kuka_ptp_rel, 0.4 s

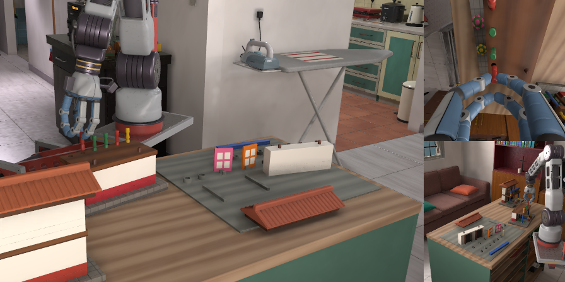R joints 71 12 121 -15 37 -40, 404 -461 173, -8 -23 -97, 94 -34 0, 5, tips 19 -11 147, 18 11 146, -18 5 144, -18 -7 144. Torso joints 398. Base. Camera 1217 -1428 603, -39 86 -34, 90 43 5

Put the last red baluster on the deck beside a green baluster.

PTP_REL {A1 -0.06, A2 0.37, A3 0.19, A4 -0.21, A5 -0.52, A6 0.31}
GRIP(0.0)
